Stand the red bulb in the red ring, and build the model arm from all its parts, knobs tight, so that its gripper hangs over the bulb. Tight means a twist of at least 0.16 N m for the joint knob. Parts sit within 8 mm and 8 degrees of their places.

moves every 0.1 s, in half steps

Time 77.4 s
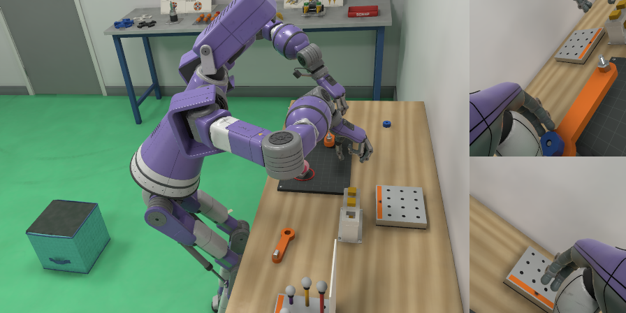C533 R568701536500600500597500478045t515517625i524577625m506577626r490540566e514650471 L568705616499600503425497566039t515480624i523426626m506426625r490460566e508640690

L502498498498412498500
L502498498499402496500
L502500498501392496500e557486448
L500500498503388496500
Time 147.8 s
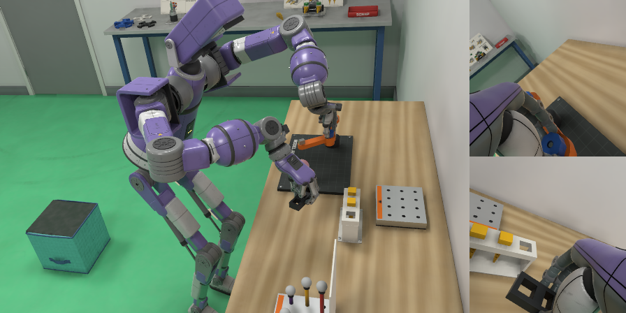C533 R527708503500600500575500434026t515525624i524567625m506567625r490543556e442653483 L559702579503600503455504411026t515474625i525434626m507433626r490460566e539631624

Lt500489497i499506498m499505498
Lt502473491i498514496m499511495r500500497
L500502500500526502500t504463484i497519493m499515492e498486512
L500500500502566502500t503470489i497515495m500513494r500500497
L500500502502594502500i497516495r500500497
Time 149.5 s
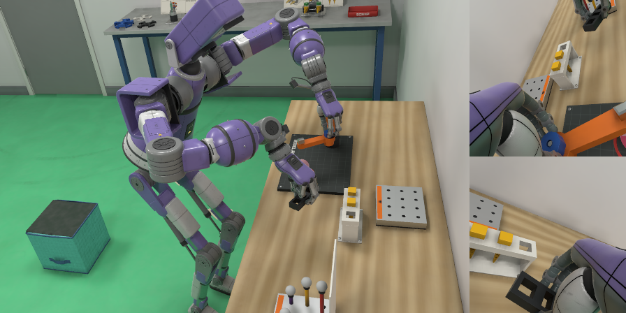C533 R527708503500600500575500434026t515526624i524567625m506567625r490543556e441653483 L559703579504600504468497595021t516471624i525435626m506435625r490457556e537638673

L504500501501582504500e515562495
Re500504500 L504502501503588505500e521568478
L502502500503594505500
L502502500503600505500
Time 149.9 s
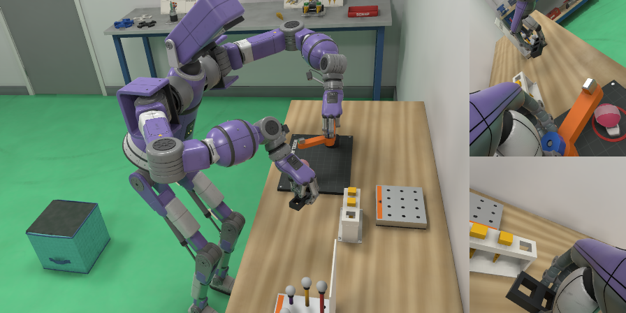C533 R527708503500600500575500434026t515526624i524567625m506567625r490543556e441653483 L559703579504600503521496598021t516471625i525435626m506435625r490457556e541649668

L500502500503600505500
L500502500505588505500e519508418
L500500500505580503500
L502500500504574501500t501461481i496523491
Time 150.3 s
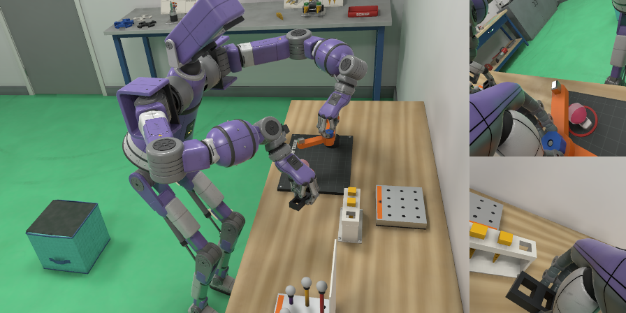C533 R527708503500600500575500434026t515526624i524567625m506567625r490543556e442653483 L559702579503600503581496559021t520471625i524434626m506435625r490457556e545652653

L500502500502574500500e505496427
L500502500504574501500t496461481
L502502502504562501500
L502502502502538500500t491462482
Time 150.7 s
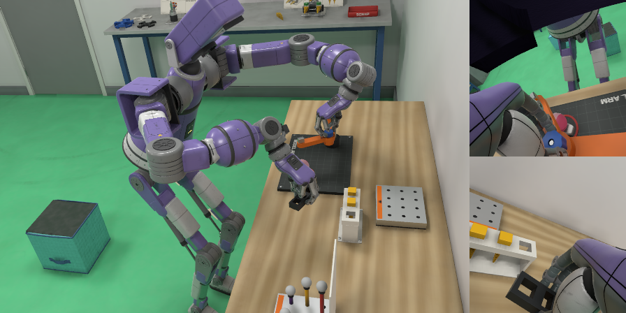C533 R527708503500600500575500434026t515526624i524567625m506567625r490543556e442653483 L559702579503600503598497518020t524471624i523434626m506437625r490457556e545652639

hold
Lt489462482m500515493
hold
L502502500502510498500t488462481e498492489
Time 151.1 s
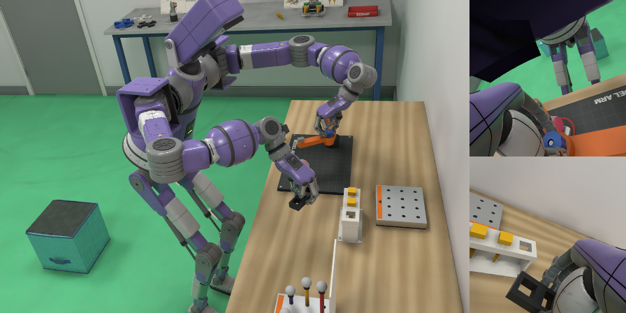C533 R527708503500600500575500434026t515526624i524567625m506567625r490543556e442653483 L559702579502600502600497508020t524471624i523434626m505437625r490457556e545652637

L502502500502530498500
L502502500502540500500t487462481
L502502500502530500500
hold
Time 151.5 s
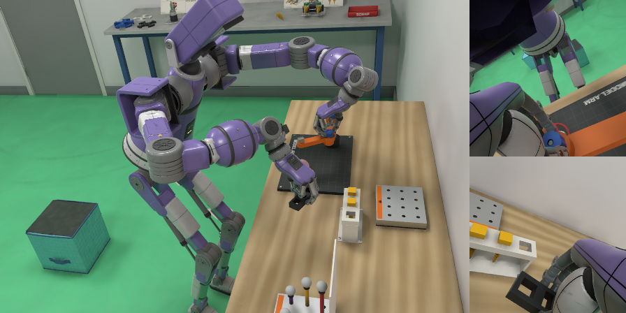C533 R527708502500600500575500434026t515526624i524567625m506567625r490543556e442653483 L559703579502600503599499489019t526470624i522434626m505437625r490457556e545652632

hold
L502500502t491467486i499521493m501514494
L502498500t495487496i500509498m501506498
L504498501t500501500i500499500m500499500
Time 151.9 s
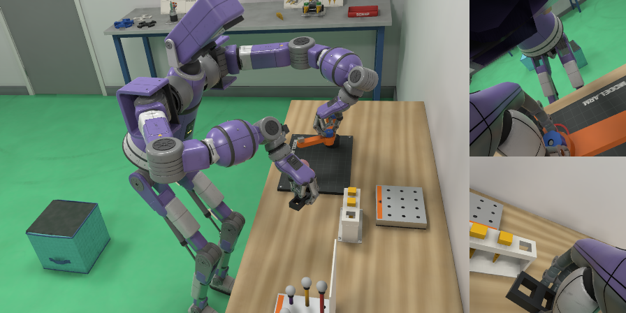C533 R527708503500600500575500434026t515526624i524567625m506567625r490543556e441653483 L559702579502600503599498488020t528470624i523434626m505437625r490457556e545652632

Li499499500
Lt498502500i499498500m500497500
Lt498502500i499498500m500497500
Lt498505500i500496500m500495500
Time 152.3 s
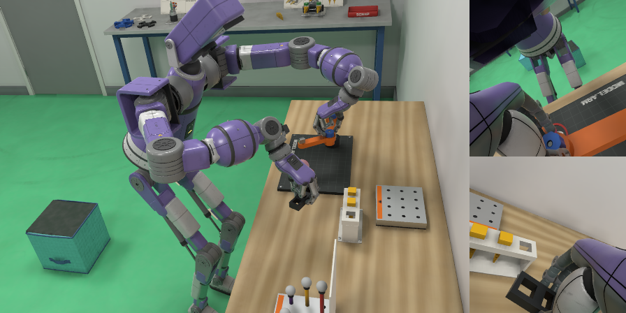C533 R527708503500600500575500434026t515526624i524567625m506567625r490543556e442653483 L559702579503600503599498487026t526473624i522431626m505433625r490457556e545652632

Lt493511500i501491499m500489500r500502505
Lt492510500i501493499m501488500r500501505
Lt492506500m501493500r500501505
R500498500 L500498500t495502500i501499500m501499500r500501505
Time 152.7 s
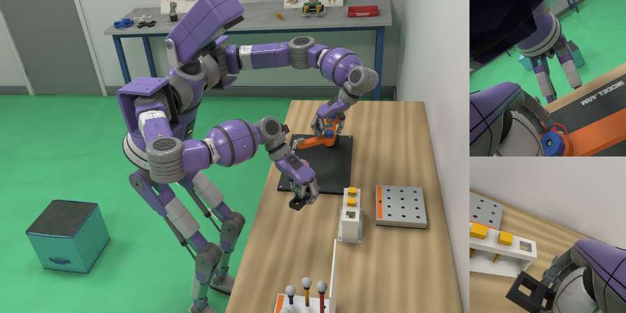C533 R527708503500600500575500434026t515526624i524567625m506567625r490543556e442653483 L559702579503600503599498487045t518483624i523423625m506422625r490459561e545652632

R500486502 L500486500t497500500r500501505
R501468506500498500500 L500472502
R504446521500492500500 L502458509
R508430540500484500500 L508452522t499500500r500500501e498472518
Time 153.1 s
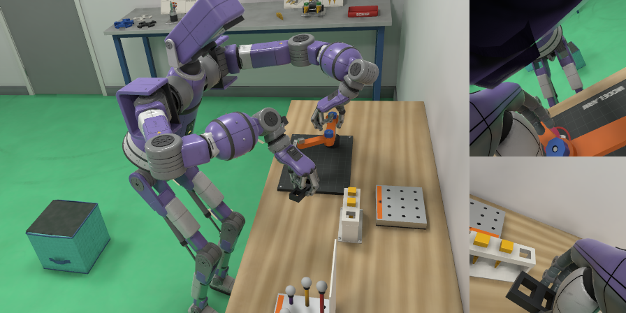C533 R528700505500600500578499437026t515526624i524567625m506567625r490543556e442651483 L559696580503600503599498487044t516483624i523423625m506423625r490460566e545649632

R514428570500474500500 L520454551498500500500e503470537
R519434596500464500500e536462515 L531460578498500502500e501466555
R522450613502458500500e545466521 L539470598497500504500e499474567
R523462619502454500500 L540480604
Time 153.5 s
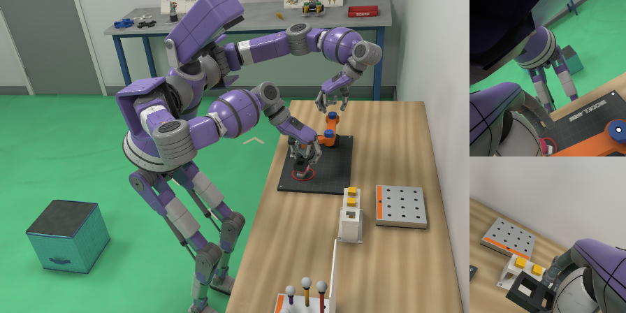C533 R532688525501600500591500459026t515526624i524567625m506567625r490543556e449644487 L566688597502600501599498487044t515483624i523423625m506423625r490460566e544643643

R524478623502452500500 L541496602500500502500
R524488625502452498500 L537510591500500502500e491476545
R524498625502452498500 L526518564e491484533
R524508621502454500500 L515522538e496500520
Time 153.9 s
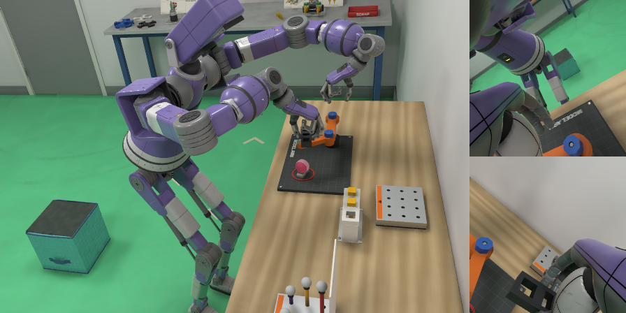C533 R536685548501600501599499489026t515526624i524567625m506567625r490543556e461642493 L572690612501600500599499487044t515483624i524423625m506423625r490460566e543640653

R524522615502456500500 L507518518500500500500
R522532604502460498500
R514538574502472498500
R508538542502484500500
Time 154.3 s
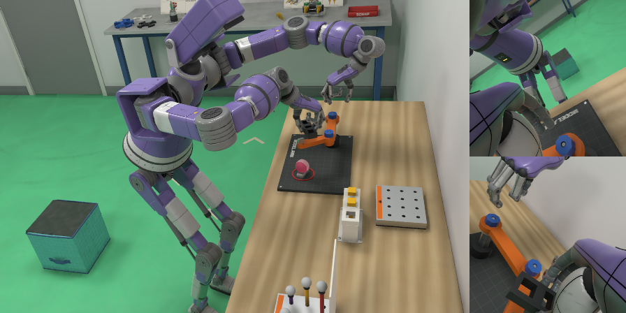C533 R541692571500600502598500517026t515526624i524567625m506567625r490543556e473645502 L573692615500600500599500487044t515483624i524423625m506423625r490460566e543641654

R503524517
R501510504
R500502500500500498500
hold
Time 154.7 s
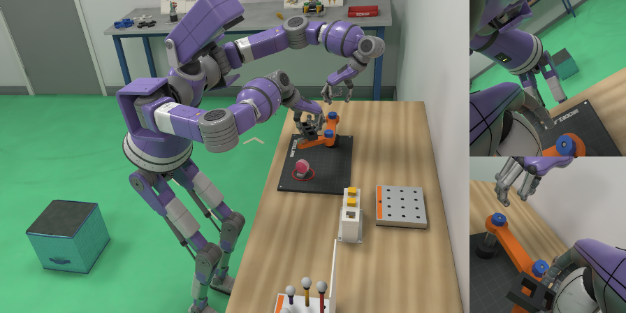C533 R541694572500600502598499519026t515526624i524567625m506567625r490543556e475647503 L573692614501600500599499487044t515483624i524423625m506423625r490460566e543641654

hold
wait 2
R490500500500498500500
R477502502500496500500
R471506502500494500500
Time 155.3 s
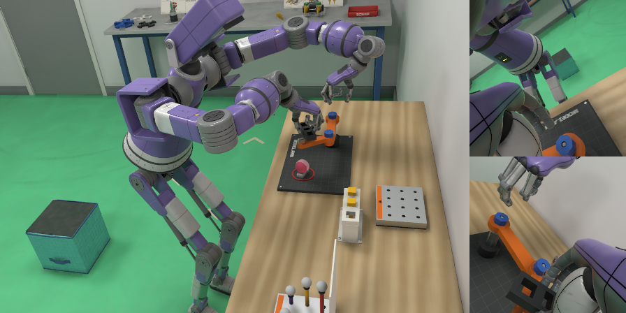C533 R539695572501600502598499520026t515526624i524567625m506567625r490543556e474647502 L573692614501600500599499487044t515483624i524423625m506423625r490460566e543641654

R471510504500492500500
R479514504500492500500
R489516502
R498516502
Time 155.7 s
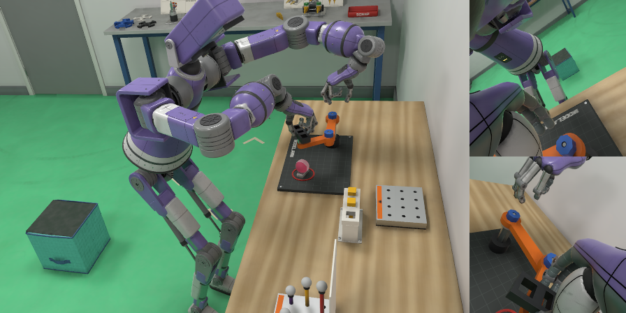C533 R534697573501600502597499525026t515526624i524567625m506567625r490543556e472649500 L573692614501600500599499487044t515483624i524423625m506423625r490460566e543641654

R500514500
R500512500
R500512500e500500500
hold
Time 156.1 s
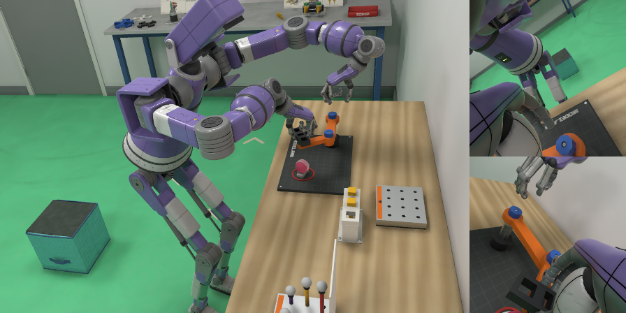C533 R534700573500600502597499525026t515526624i524567625m506567625r490543556e472650500 L573692614501600500599499487044t515483624i524423625m506423625r490460566e543641654

hold
hold
hold
R500506500
R500512500
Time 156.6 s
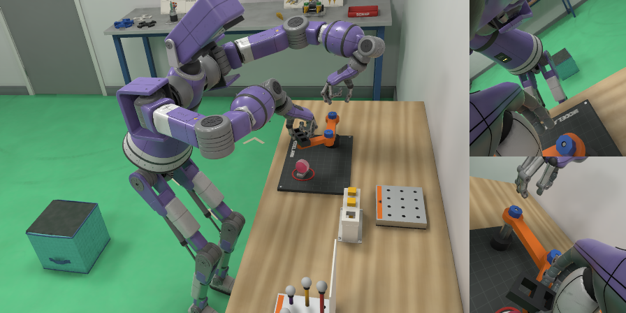C533 R534701573501600502597499525026t515526624i524567625m506567625r490543556e472650500 L573692614501600500599499487044t515483624i524423625m506423625r490460566e543641654

R500516500
R500514500
hold
R500502500
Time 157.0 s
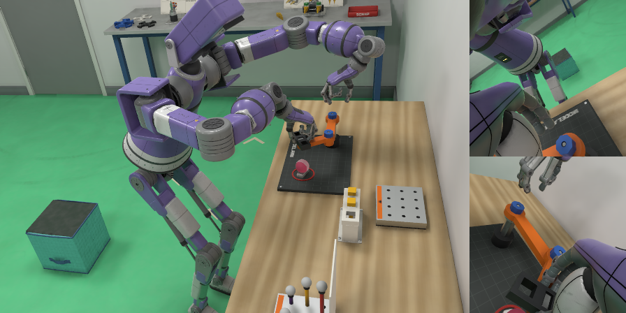C533 R534703573500600502597499525026t515526624i524567625m506567625r490543556e472652500 L573692614501600500599499487044t515483624i524423625m506423625r490460566e543641654

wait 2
R502500500500498500500
R502500498500496500500t502520495i498490497m499491497
Rt501507499i499496499m500497499
R502498498t500499500i500501500m500501500
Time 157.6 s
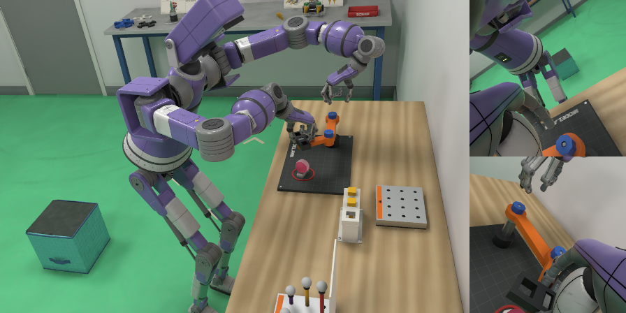C533 R535704573500600502596499527027t515525625i524567625m506567625r490543556e472652500 L573692614501600500599499487044t515483624i524423625m506423625r490460566e543641654

Rt500499500
R500498500t500499500i500502500m500502500
Rt500499500i500502500m500502500
Rt500495500i500506500m500506500r500499502
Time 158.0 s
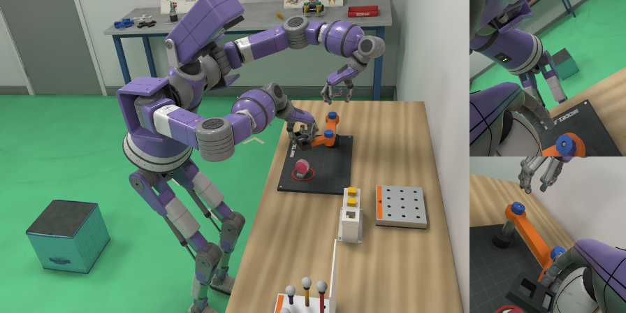C533 R535703573500600502596499527032t515523625i524569625m506569625r490543556e472652500 L573692614501600500599499487044t515483624i524423625m506423625r490460566e543641654

Rt500493500i500508500m500507500r500499505
Rt500495500i500506500m500506500r500497507
Rr500498507
R500498500
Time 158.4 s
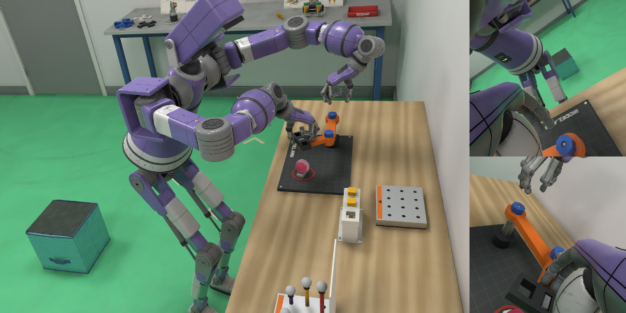C533 R535703573500600502596499527045t515517625i524577625m506577626r490540563e472652500 L573692614501600500599499487044t515483624i524423625m506423625r490460566e543641654

R500484500r500500503
R500468498t500503500i500497500m500497500
R507460487500502500500t500507499m500497499
R515460468500506500500t500503500m500498500
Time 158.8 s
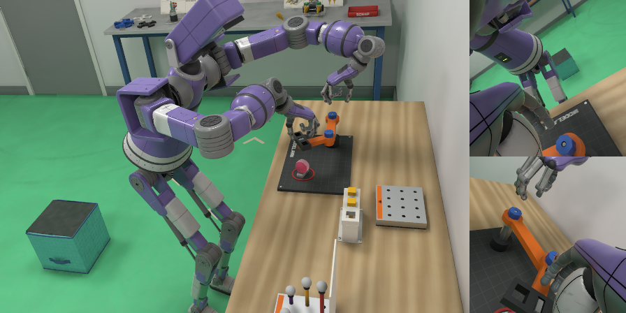C533 R535698572501600502597499526040t515519625i524574625m506575625r490540566e471649499 L573692614501600500599499487044t515483624i524423625m506423625r490460566e543641654

R528466434500514500500t500507499i499496499m500496499
R539478406500522500500t500499500i500499500m500499500
R547488389500526502500
R550496384498526502500
